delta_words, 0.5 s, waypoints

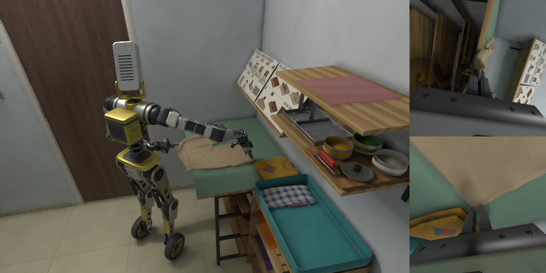R 277 1002 1317, 43 90 1, -3 0 100, 10. L -270 1034 1544, 88 24 41, 24 -97 5, 3. Base. Camera 1826, -3 53 85, 100 5 0

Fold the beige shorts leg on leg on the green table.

R left 40 up 80 away 24 ccw 6 open 23 L right 0 open 2 B500500500
